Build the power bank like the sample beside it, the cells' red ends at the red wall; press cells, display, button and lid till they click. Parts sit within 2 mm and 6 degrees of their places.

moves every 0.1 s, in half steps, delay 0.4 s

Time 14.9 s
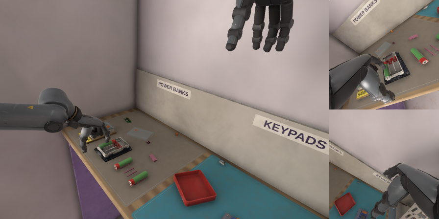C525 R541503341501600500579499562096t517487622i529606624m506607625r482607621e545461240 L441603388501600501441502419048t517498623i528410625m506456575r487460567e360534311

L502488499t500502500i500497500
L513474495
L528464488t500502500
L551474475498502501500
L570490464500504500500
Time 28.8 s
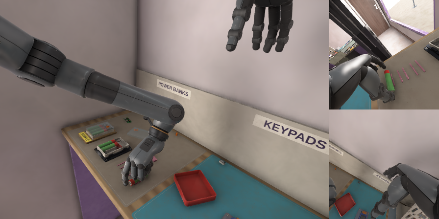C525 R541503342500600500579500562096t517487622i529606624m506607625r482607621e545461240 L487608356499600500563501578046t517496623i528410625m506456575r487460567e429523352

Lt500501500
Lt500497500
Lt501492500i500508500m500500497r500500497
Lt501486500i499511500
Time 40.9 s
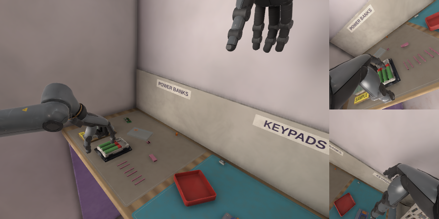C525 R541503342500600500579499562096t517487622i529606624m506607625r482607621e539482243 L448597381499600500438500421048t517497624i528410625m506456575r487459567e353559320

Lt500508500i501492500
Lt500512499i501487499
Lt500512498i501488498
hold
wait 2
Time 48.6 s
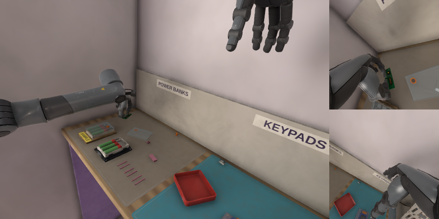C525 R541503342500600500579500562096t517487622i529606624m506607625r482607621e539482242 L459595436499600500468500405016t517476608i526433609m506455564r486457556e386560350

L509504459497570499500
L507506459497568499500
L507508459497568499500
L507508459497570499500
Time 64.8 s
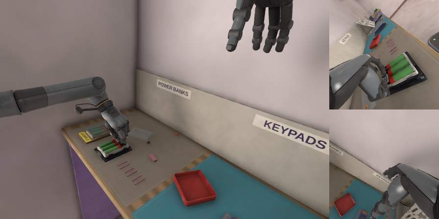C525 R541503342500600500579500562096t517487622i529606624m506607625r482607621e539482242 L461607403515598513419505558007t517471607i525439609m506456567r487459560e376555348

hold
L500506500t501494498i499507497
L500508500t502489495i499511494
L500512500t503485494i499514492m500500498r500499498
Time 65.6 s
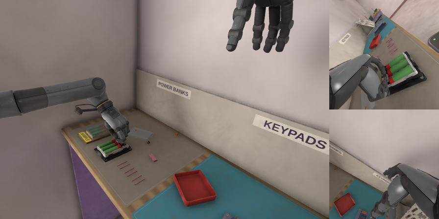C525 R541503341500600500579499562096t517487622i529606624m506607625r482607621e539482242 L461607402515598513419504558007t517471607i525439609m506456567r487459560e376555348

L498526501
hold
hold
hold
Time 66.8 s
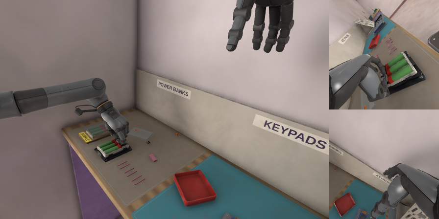C525 R541503341500600500579499562096t517487622i529606624m506607625r482607621e539482242 L460608402515598513419504559008t516471606i525438608m506455564r486457557e376556348

L503466501499496503500t501500500m500501506r500502506
L510458503499490503500t501498500i500503500m500501511r500502510
L525466510497472503500t501496501
L538482518495454504500t500499500i500500501m500500505
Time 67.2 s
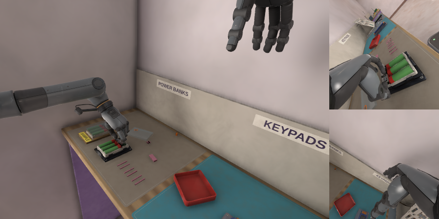C525 R541503342500600500579500562096t517487622i529606624m506607625r482607621e539482242 L460606402515598513419504559014t516476607i526434609m506455564r486457557e376555348

L550490520493442505500t501495499i500503499m500499500r500501500
L555490523491436505500t500499500i500501500m500499500r500501500
L557488524491434505500t500498500i500503499m500500499
L557488524491434503500t500494498i499508497m500500498r500499498
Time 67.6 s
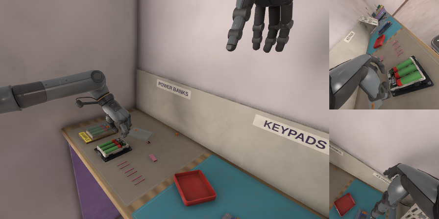C525 R541503342500600500579499562096t517487622i529606624m506607625r482607621e539482242 L465599405509599513409503541010t517473608i526436609m506456575r487459567e376554350

L556488525490434501500t499500500i500501500m500501501r500499500
L554490525490432501500i500498501m500500501
L556494525489432500500t500503501
L556498525490432497500i500497501
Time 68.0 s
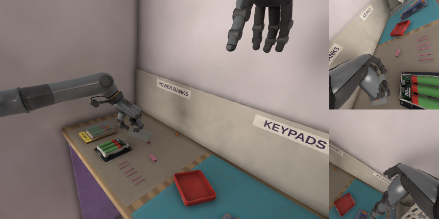C525 R541503342500600500579499562096t517487622i529606624m506607625r482607621e539482242 L475596409501600509400501500008t518471607i525438608m506456574r487460566e382555352

L554500525490432497500
L554504525490432497500
L554508525492432496500
L553510523494434494500
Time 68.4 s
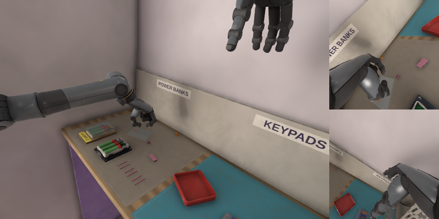C525 R541503342501600500579499562096t517487622i529606624m506607625r482607621e539482242 L486595414498600499412498452007t517471607i525437609m506456575r487459566e394559353

L553512523494434494500
L551512524495432493500
L552514522495432491500
L550514520497434491500
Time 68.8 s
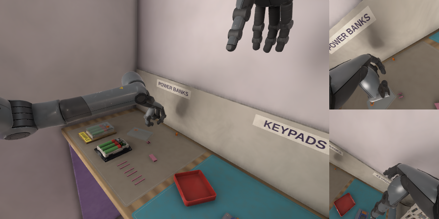C525 R541503342501600500579499562096t517487622i529606624m506607625r482607621e539482242 L498595419504600492446496416008t517471607i525437609m506456575r487459566e411562352

L545512518499442492500
L537510514500452494500
L527506510501466496500
L515504507501478497500
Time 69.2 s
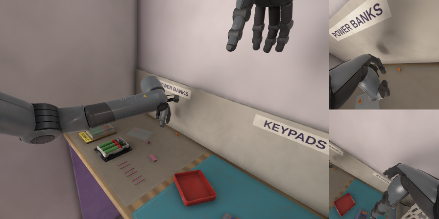C525 R541503342501600500579499562096t517487622i529606624m506607625r482607621e539482242 L509598424514599492492493401008t517471607i525436609m506456575r487459566e429561350

hold
hold
L499500498500500500500
hold
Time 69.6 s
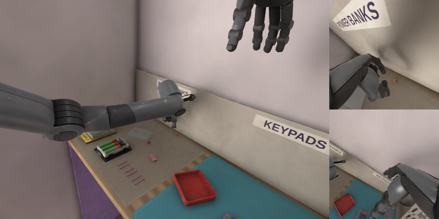C525 R542503342500600500579499562096t517487622i529606624m506607625r482607621e539482242 L517599427521598497523492403008t517471607i525436609m506456575r487459566e441556348

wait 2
L509516501
L513532502
L515542501
L513542502500498500500
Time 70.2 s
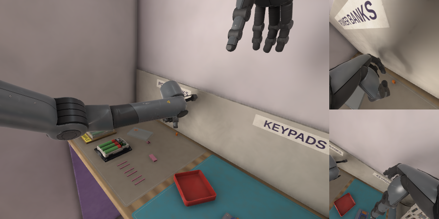C525 R541503342500600500579500562096t517487622i529606624m506607625r482607621e539482242 L517600428521598498525492404008t517471607i525436609m506456575r487459566e442556348

L511538500
L507534502
L506530504
L505524502
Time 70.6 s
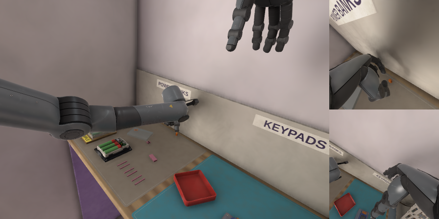C525 R541503342500600500579499562096t517487622i529606624m506607625r482607621e539482243 L519607428521598498526492404008t517471607i525437609m506456575r487459566e446554346

L505516502
Li500498500
Li500497501
hold
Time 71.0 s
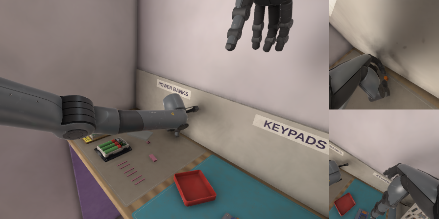C525 R541503341501600500579499562096t517487622i529606624m506607625r482607621e539482243 L520613428521598499527493404008t517471607i525438609m506456575r487459566e449553345

hold
L505500502
L505492502t500498500i500501501
L505486502t500495501i500504501
L505482502498504501500i500505500
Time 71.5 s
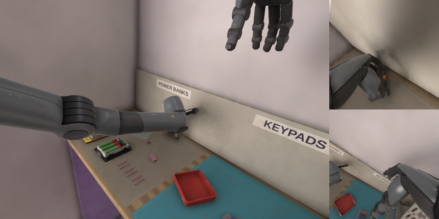C525 R541503341501600500579499562096t517487622i529606624m506607625r482607621e539482242 L520613428521598500527494404008t517471607i525438608m506456575r487459566e449553345

L506484500t500496500i500505500
Lt500497500i500505500
L504494501i500505500
L503498501t500497500i500505500
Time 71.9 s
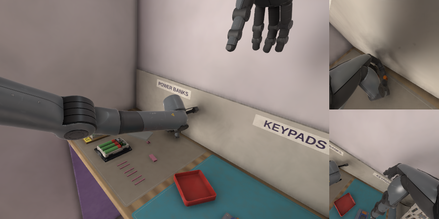C525 R541503342500600500579500562096t517487622i529606624m506607625r482607621e539482242 L520612428521598498527492404002t517467608i525442609m506456575r487459566e448553345

Lt500500499i500501499
Lt501497498i500502498m500500498r500500498
Lm500500497r500500497
Lt501495498i500503499
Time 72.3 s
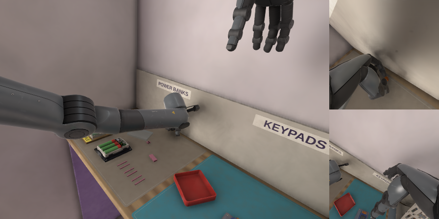C525 R541503342500600500579499562096t517487622i529606624m506607625r482607621e539482242 L521611428521598498526492404000t517466609i524446610m506456575r487459566e448553345

Lm500500497r500500497
Lm500500497r500500497
Lm500500497
hold
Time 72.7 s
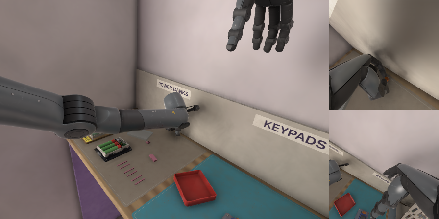C525 R541503341500600500579499562096t517487622i529606624m506607625r482607621e539482242 L521611428521598498526492404000t517466608i524447609m506456572r487459564e448553345

Li500504498m500500498r500499498
L500492500
L500484500
L500472500
L498460501
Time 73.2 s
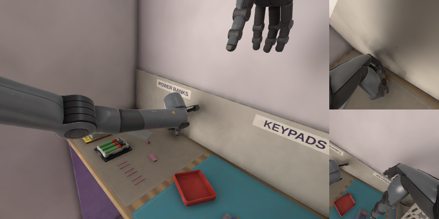C525 R541503342500600500579499562096t517487622i529606624m506607625r482607621e539482242 L521611428521598498526492404000t517466608i524447610m506456569r487459561e448553345

L490446495500504500500e467512516
L474442488500510500500e445524518
L450456473498518501500t501496498i500503498
L430472464498524501500
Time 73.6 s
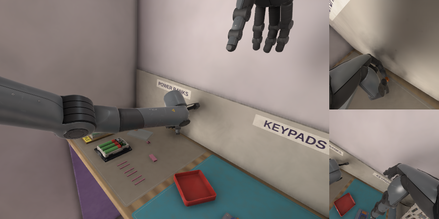C525 R541503342500600500579500562096t517487622i529606623m506607625r482607621e539482242 L521607428521598498526492404000t517466608i524447610m506456567r487458559e447553346

L414482456500528500500
L408482452500532500500i500504498
L408488450498532501500
L408494450498532501500
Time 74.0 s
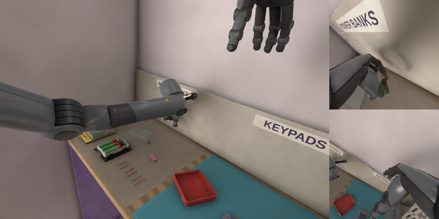C525 R542503342500600500579500562096t517487622i529606624m506607625r482607621e539482242 L511596423521598495515492401000t517466608i524447610m506456567r487458559e431562348

L408502450498532501500e388518472
L408508450498532501500
L408514452498532501500
L414518456498530501500
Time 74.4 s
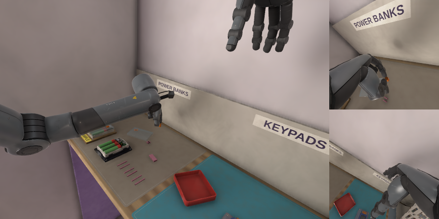C525 R541503342500600500579500562096t517487622i529606624m506607625r482607621e539482243 L494593414520598492495493400000t517466608i524447610m506456567r487458559e407570344

L427518462498526501500
L444516469498520501500
L463520479500514500500i500503498
L479524488500508500500r500500501
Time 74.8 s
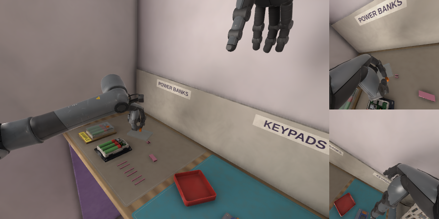C525 R541503342500600500579500562096t517487622i529606624m506607625r482607621e539482242 L475595404517598487472493404000t517466608i524447610m506456567r487458559e385572336

L492524494m500500501
L497522499
L500514500r500500501
hold
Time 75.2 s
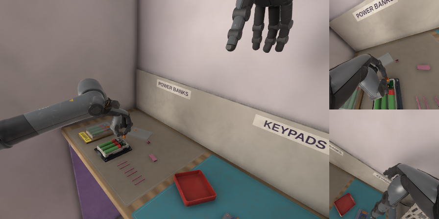C525 R541503342500600500579500562096t517487622i529606624m506607625r482607621e539482242 L464599398515598485459493409000t517466608i524447610m506456567r487458559e375571329

hold
hold
hold
L498504501
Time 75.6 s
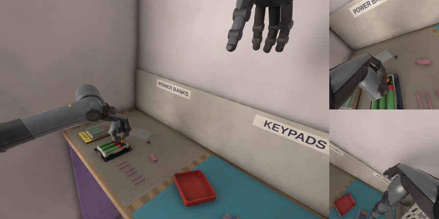C525 R541503342500600500579500562096t517487622i529606624m506607625r482607621e539482242 L464603398515598485458492409000t517466608i524447609m506456568r487458560e375572328

L495508504
L495510504
L496512501
L498512501
L500510500
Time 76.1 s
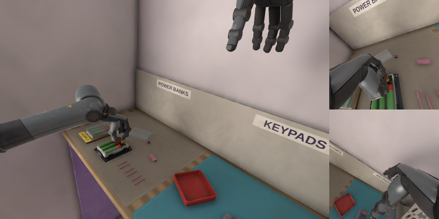C525 R541503342500600500579499562096t517487622i529606624m506607625r482607621e539482242 L463604398515598485459492409000t517466608i524447609m506456568r487458561e375572328

hold
Lt500499500i500501500
hold
hold
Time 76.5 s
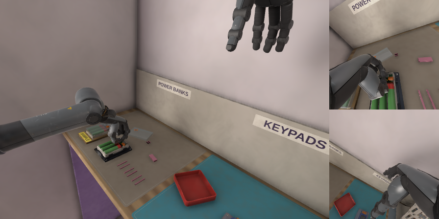C525 R541503342500600500579499562096t517487622i529606624m506607625r482607621e539482242 L463606398515598485459492409000t518463607i524449608m506456568r487458561e375572328

Lt500498499i500502499
Lm500500499
Lr500500499
Lt500499500i500501500
Lm500500501r500501500
hold
Lr500500501
L500498500503500501500r500500501
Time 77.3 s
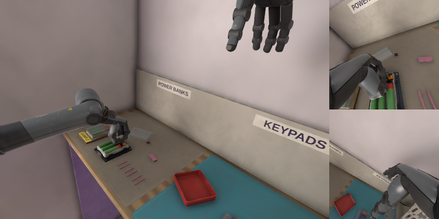C525 R541503342500600500579499562096t517487622i529606624m506607625r482607621e539482242 L463606398515598485459492409000t517462607i524450608m506456568r487459561e375572328

L502492499506500506500t500501500i500496500m500500503r500500503
L503488497511502513500t500505500i501491500m500500505r500501505
L504484494519504519500t500506501i501490501m500500505r500501505
L508486493523504524500m500500504
L512490492527504527500
L513496489527504527500t500501500i500499500
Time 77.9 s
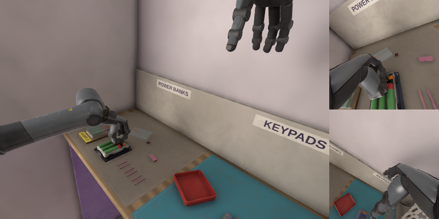C525 R541503342500600500579499562096t517487622i529606624m506607625r482607621e539482242 L463605398510599489459494409000t517464607i525446608m506456571r487459564e375572328

L512500487527506527500
L513500489528506526500
L511500490528504526500
L511500490528504526500
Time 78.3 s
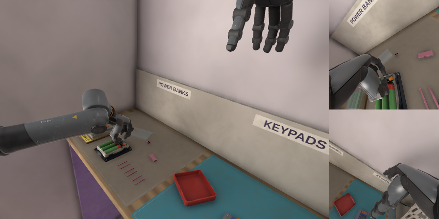C525 R541503342500600500579499562096t517487622i529606624m506607625r482607621e539482242 L464603397489599511455505411004t517468608i525440609m506456575r487460567e377571331

L511500490528504526500
L513502489528504526500
L511502490528504524500e521496518
L511502490525504523500
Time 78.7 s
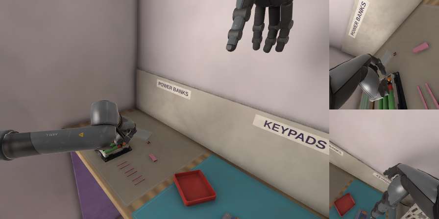C525 R541503342500600500579499562096t517487622i529606624m506607625r482607621e539482242 L466602396473592529451513414004t517468608i525439609m506456575r487460567e380571334

L509502490525504521500
L507502491521504518500
L504502494513502512500
L502500499506502506500
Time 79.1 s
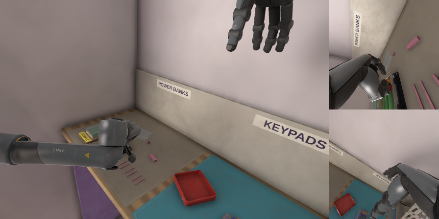C525 R541503342500600500579499562096t517487622i529606624m506607625r482607621e539482242 L468602394459577548446522419004t517468608i525439609m506456575r487460567e385571338

hold
L500500500
L499500498500500500500
hold
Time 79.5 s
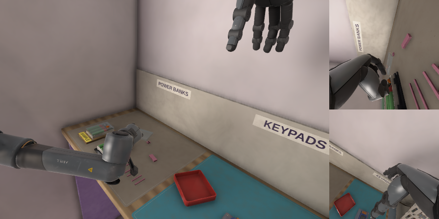C525 R541503342500600500579499562096t517487622i529606624m506607625r482607621e539482242 L469602393453567557442525423004t517468608i525439609m506456575r487460567e388571338

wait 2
L498506505
L494510508
L491512510
L489512510
L491512512
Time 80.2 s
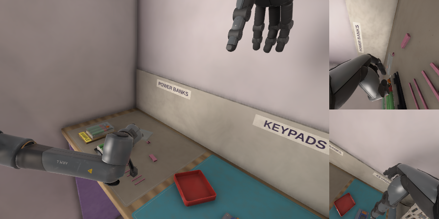C525 R541503342500600500579499562096t517487622i529606624m506607625r482607621e539482242 L469602393453567558442525423004t517468608i525439609m506456575r487460567e387571338

L494510508499500503500
L498506505
L497504503500500500500
L497504503
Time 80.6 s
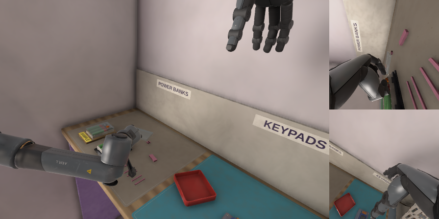C525 R541503342500600500579499562096t517487622i529606624m506607625r482607621e539482242 L467605396453567557442525423004t517468608i525439609m506456575r487460567e386570338

Lt500497501i500503500
Lt500495501i499505500
Li499505500
Lt500496500i499505500
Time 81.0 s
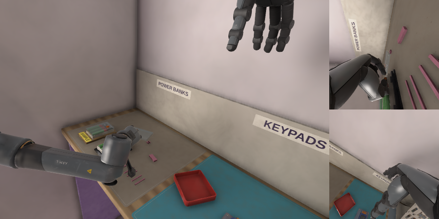C525 R542503341500600500579499562096t517487622i529606624m506607625r482607621e539482242 L467605396452567557441525423004t517468607i525439609m506456575r487460567e386570338

Lt501502500i500501500
Lt501499498i500502498m500500499r500500499
Lt501498498i500503498m500500497r500500497
Lt501497499
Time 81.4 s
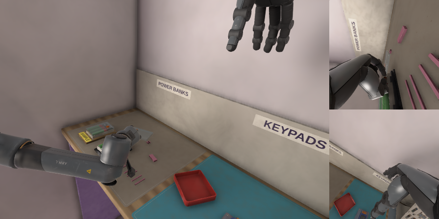C525 R541503342500600500579499562096t517487622i529606624m506607625r482607621e539482242 L467606396452567557441525423000t517464608i525444609m506456575r487460567e386570338

Lm500500497r500500497
Lm500500497r500500497
Lm500500497r500500497
hold
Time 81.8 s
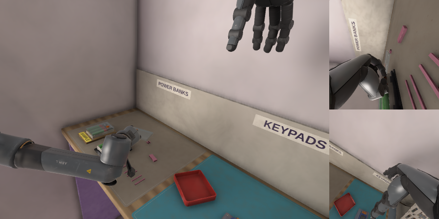C525 R541503342500600500579499562096t517487622i529606624m506607625r482607621e539482242 L467606396452567557441525423000t517465607i525444609m506456573r487460565e386570338

Lm500500497r500499498
hold
hold
L502496499
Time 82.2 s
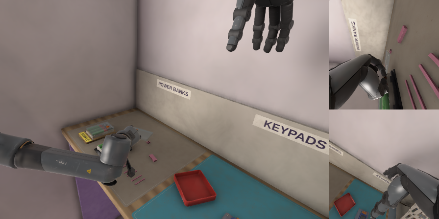C525 R541503342500600500579499562096t517487622i529606624m506607625r482607621e539482242 L467606396452567557441525423000t517464607i525444609m506456569r487460561e386570338

L503492497
L504488494
L502486495497500497500
L501488497490498491500m500500501
L496492501482498485500t500498499r500500501
L493494505476496481500
